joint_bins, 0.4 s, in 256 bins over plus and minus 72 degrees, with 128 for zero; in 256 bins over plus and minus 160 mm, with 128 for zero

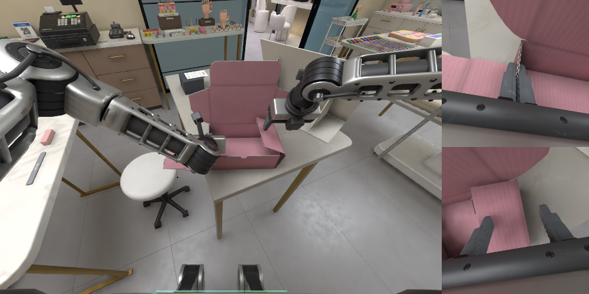R joints 109 47 -115 115 -108 65 -108, 485 -182 118, 43 1 -90, 2 -100 0, 70. L joints 94 13 -127 110 -159 79 -55, 506 44 51, 85 1 -52, 1 -100 0, 2. Torso joints 415. Base. Head 0 49. Camera 117 1 436, 66 0 -75, 0 -100 0

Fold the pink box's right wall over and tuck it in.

116 125 123 130 102 122 145 163 128 128 128 128 128 128 128 0 128 128 128 128 128 128
